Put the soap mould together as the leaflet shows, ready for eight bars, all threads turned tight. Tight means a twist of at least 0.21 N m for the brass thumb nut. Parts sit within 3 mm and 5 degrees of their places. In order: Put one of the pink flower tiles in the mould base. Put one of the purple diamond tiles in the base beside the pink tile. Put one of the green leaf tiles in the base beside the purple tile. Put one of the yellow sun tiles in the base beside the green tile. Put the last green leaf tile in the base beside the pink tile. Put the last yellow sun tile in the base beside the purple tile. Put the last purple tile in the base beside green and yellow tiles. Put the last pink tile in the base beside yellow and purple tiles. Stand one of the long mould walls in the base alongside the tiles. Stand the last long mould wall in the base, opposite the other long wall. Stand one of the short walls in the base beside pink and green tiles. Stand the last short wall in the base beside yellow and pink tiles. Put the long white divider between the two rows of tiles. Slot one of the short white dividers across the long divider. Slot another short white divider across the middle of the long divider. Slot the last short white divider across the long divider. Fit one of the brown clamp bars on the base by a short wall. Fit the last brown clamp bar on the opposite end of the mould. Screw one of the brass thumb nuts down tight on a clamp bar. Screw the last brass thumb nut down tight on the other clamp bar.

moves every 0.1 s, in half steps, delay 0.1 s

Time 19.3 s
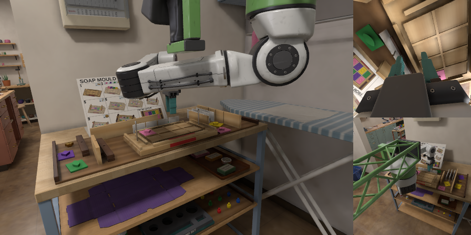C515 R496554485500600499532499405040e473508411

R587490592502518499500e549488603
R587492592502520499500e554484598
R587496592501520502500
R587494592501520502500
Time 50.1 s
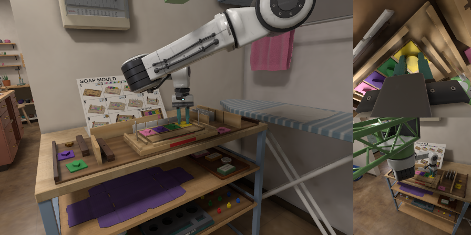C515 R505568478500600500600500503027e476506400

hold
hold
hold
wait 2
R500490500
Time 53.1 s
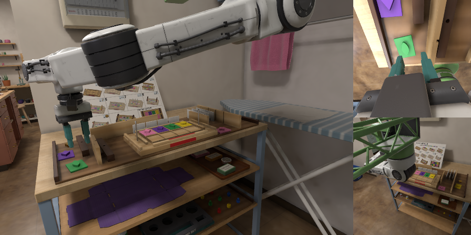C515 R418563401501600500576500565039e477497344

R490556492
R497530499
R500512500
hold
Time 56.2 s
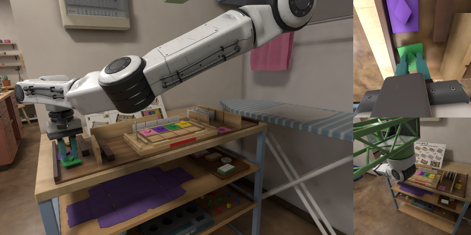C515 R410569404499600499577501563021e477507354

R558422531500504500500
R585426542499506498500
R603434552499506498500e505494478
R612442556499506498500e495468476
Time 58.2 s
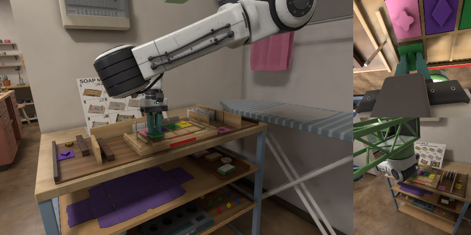C515 R476565438497599490585508553021e473503361

hold
R500500500
R500504500503500501500e500498496
R500508500e500498496
R500508500
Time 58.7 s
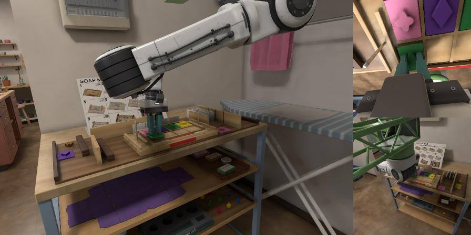C515 R476565438496600491585508553021e473502360

R501506502
R503504505
R501504506504500498500
R501504502509500496500
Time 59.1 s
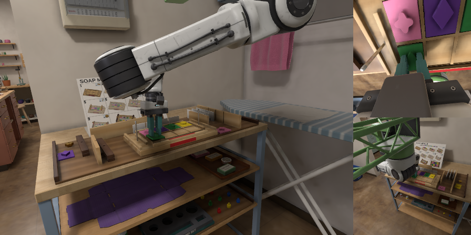C515 R476567438496600492585508553021e474503361

R499504498514500496500
R499506498512500497500
R499504498507500497500
R502502499504500498500
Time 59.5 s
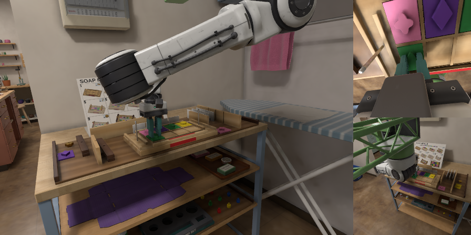C515 R476568438499600499585501553021e476506356

R500500500
hold
hold
R500500500500500500512
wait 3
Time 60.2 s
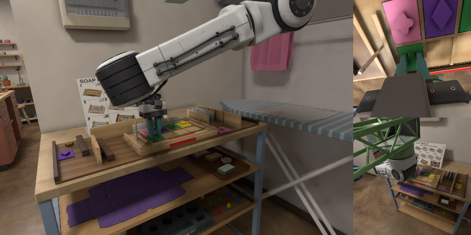C515 R476568438500600500585500553021e476506355

hold
hold
hold
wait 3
R502482499
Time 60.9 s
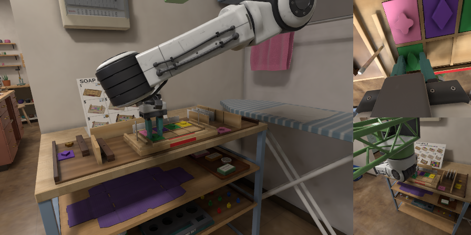C515 R476568438500600500585500553033e476506355

R505462502
R517452514500494500500
R538454529500490500510
R562458549500482500500e487492557
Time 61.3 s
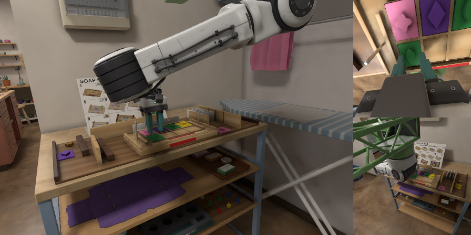C515 R479561440500600501583500555033e474503358

R579460563500476500500e486496579
R593464572500472500500e491502599
R599468576500472500500e496498610
R601470577500470500500e496478616
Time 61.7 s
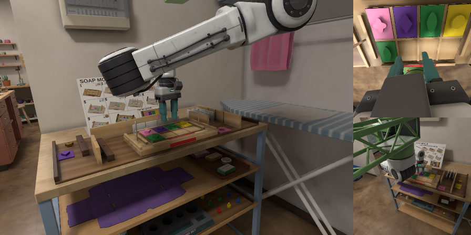C515 R496553453499600500573500569043e472503378

R601472577500470500500e503474622
R600478577500470500500e517488622
R600484579502470499500e525484621
R600490577502470499500e533474619
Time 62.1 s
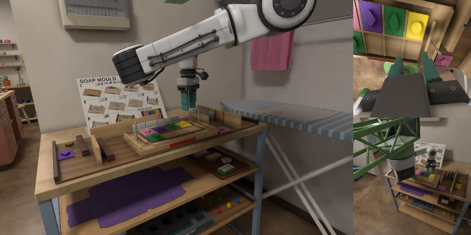C515 R517547470499600500556501583043e475498404

R600494577500470500500e543482617
R601500577500470500500e556498613
R601504577502470499500e563506603
R600508577502470499500e571508597
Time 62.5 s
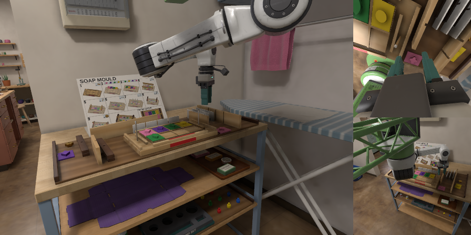C515 R538547486499600499537501593043e486496428

R599514576502472499500e578508592
R595520573502472499500e582508583
R586526568502474499500e581510571
R569536554502480499500
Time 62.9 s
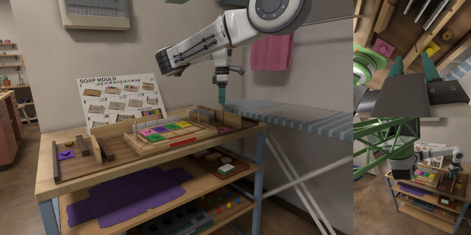C515 R558550502499600499517501599043e502498445

R548548537502486499500
R524562520502492499500
R509572509
R501568502e508528494
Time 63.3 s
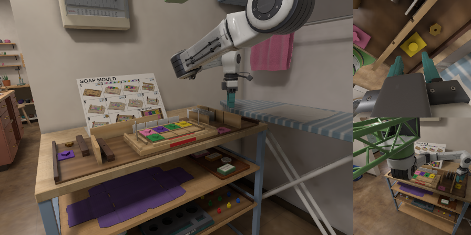C515 R567561509500600500508500600043e510504449

R498554501
R499530498500500500500
R499512498
hold
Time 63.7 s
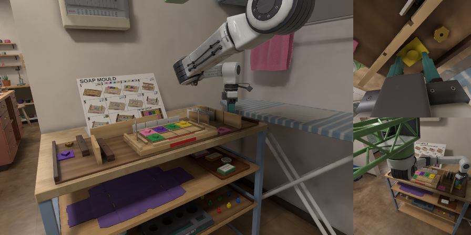C515 R567571509500600500508500600043e511507448

hold
R500498500
R500500500
R498506501
R498514501
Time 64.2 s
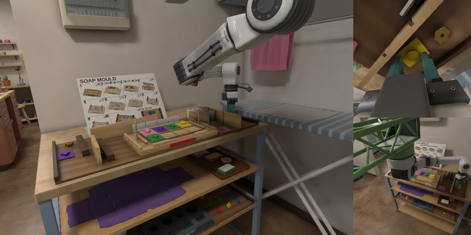C515 R567571509500600500508500600043e511508448

R498518501
R498516501500498500470
R498512501
hold
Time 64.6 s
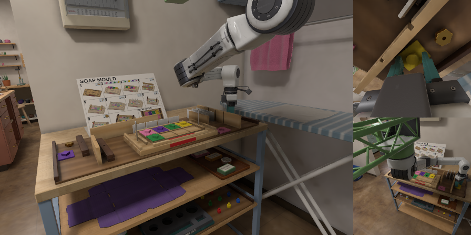C515 R566575509500600500507500600043e512509448

hold
hold
hold
hold
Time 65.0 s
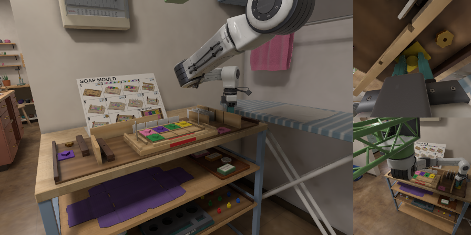C515 R566575509500600500507500600027e512509447

hold
R502476499
R502450499
R500428500
R499424498e486460509
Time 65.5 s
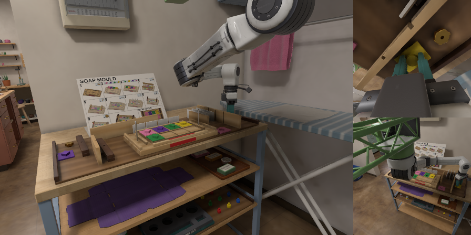C515 R566568509500600500507500600027e511506448

R493422494e483460506
R483428486500500500500e474466496
R467440471e460476481
R448450458500498500500e446482463
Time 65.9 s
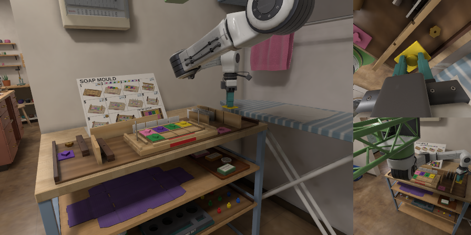C515 R564553507500600500507500600027e505499447

R429462442e432490443
R413468430498496501500e425494429
R405474423498496501500e420496413
R402480422500496500500e420476407
